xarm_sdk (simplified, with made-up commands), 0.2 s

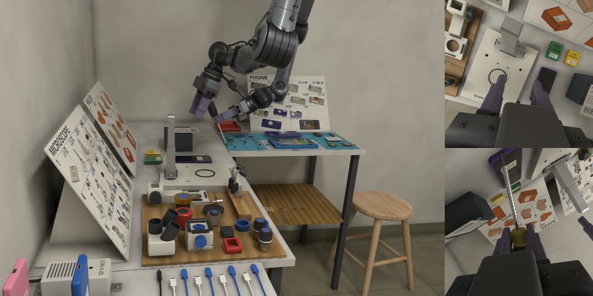R 353 -65 150, 69 62 -37, -50 78 36, 26. L 354 153 220, 32 19 -93, 62 -78 5, 46. Base. Camera -113 1353 515, 28 -91 -31, -95 -31 5
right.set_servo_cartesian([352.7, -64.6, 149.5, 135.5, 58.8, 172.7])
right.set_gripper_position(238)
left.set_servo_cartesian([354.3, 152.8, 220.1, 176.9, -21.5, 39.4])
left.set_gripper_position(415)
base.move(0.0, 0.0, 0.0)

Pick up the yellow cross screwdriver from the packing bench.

right.set_servo_cartesian([350.5, -56.5, 163.0, 133.3, 69.5, 181.2])
right.set_gripper_position(4)
left.set_servo_cartesian([353.1, 120.7, 256.4, 177.2, -17.9, 43.8])
base.move(0.0, 0.2, 0.0)
